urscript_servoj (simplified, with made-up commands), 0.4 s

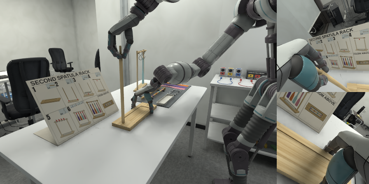R joints 47 -1 -64 78 -5 -85 75, 653 208 21, 1 0 -100, 97 -23 0, 106, tips 21 -5 153, 29 123 156, 5 121 155. L joints 124 67 -121 110 60 -61 70, 695 408 362, -1 1 -100, -96 -30 1, 1, tips 21 -48 152, 35 -73 154, 8 -66 152. Torso joints 549. Base. Camera 420 1089 420, 27 -91 -30, -96 -28 -1
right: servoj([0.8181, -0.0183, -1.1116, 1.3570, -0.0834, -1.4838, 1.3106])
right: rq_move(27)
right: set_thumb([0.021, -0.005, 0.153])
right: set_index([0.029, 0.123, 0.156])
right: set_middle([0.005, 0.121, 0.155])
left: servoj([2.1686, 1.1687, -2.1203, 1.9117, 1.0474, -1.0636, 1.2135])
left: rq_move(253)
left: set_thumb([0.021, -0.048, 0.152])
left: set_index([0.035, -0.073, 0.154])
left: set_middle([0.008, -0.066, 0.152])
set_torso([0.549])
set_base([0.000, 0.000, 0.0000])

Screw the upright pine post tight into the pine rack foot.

right: servoj([0.8148, -0.0199, -1.1118, 1.3426, -0.0772, -1.4742, 1.3082])
right: rq_move(60)
right: set_thumb([0.021, 0.013, 0.155])
right: set_index([0.029, 0.115, 0.158])
right: set_middle([0.006, 0.113, 0.156])
left: servoj([2.1616, 1.2307, -2.1189, 1.8171, 1.4125, -0.7597, 0.4209])
left: rq_move(255)
left: set_thumb([0.024, -0.063, 0.147])
left: set_index([0.032, -0.060, 0.149])
left: set_middle([0.008, -0.063, 0.150])
set_torso([0.550])
set_base([0.000, 0.000, -0.0002])
